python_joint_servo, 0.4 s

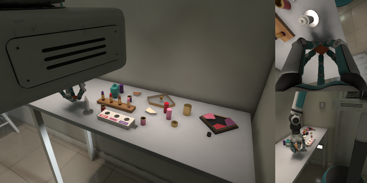R joints -56 63 96 0 20 -54, 350 425 60, 0 0 -100, -33 94 0, 35, tips 0 -26 146, 24 -8 147, 15 20 146, -15 21 146, -24 -8 146. Torso joints 887. Base. Camera -13 -269 454, 68 57 -46, 63 -77 -1
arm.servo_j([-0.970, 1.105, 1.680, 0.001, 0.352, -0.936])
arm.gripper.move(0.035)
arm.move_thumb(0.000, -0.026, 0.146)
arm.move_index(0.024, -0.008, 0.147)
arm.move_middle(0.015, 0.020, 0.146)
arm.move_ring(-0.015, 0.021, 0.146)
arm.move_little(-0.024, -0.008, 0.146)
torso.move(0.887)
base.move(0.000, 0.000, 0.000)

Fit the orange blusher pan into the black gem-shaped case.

arm.servo_j([-0.847, 0.904, 1.871, 0.012, 0.369, -0.896])
arm.gripper.move(0.020)
arm.move_thumb(0.000, -0.024, 0.145)
arm.move_index(0.017, -0.006, 0.144)
arm.move_middle(0.013, 0.018, 0.144)
arm.move_ring(-0.012, 0.017, 0.144)
arm.move_little(-0.020, -0.007, 0.145)
